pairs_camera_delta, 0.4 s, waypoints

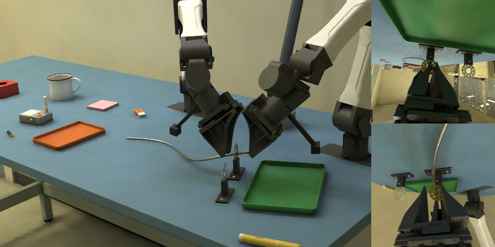R 92 67 1499, 56 82 -9, 40 -18 90, 34. L 164 70 1474, -66 62 42, -32 28 -91, 11. Camera 634, -6 -94 -34

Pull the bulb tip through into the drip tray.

R: position x=-32 y=-45 z=-11 rotation rx=-1.2 ry=+0.3 rz=+0.2 grip=-1 | L: position x=+38 y=+4 z=-17 rotation rx=-1.5 ry=-1.0 rz=-1.1 grip=-10
